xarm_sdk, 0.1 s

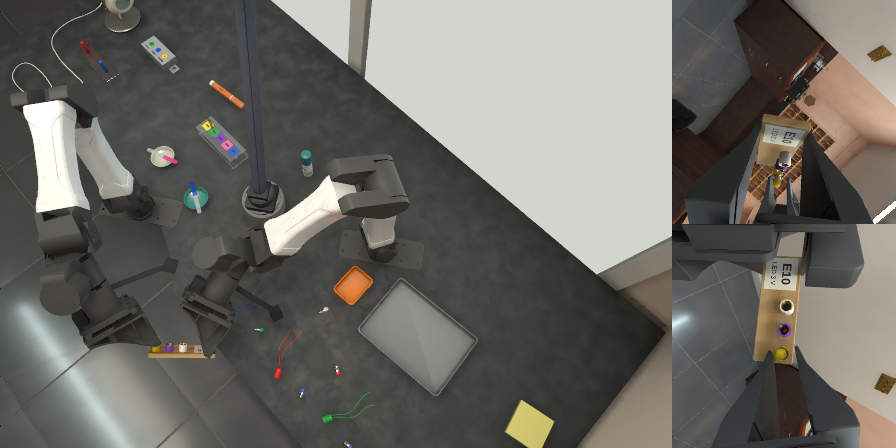R 370 -97 989, 61 46 -64, 35 57 74, 23. L 364 -6 939, 88 -36 -30, 42 34 84, 43. Camera 430 252 1896, -35 -6 -93, -18 98 0
right.set_servo_cartesian([370.1, -97.2, 989.3, 130.9, 11.2, 136.3])
right.set_gripper_position(258)
left.set_servo_cartesian([364.0, -5.6, 938.7, 109.5, 26.9, 77.0])
left.set_gripper_position(484)

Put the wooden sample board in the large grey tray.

right.set_servo_cartesian([369.6, -94.9, 988.7, 146.9, 24.1, 151.6])
left.set_servo_cartesian([364.1, -5.3, 938.8, 109.6, 26.8, 77.0])
left.set_gripper_position(431)
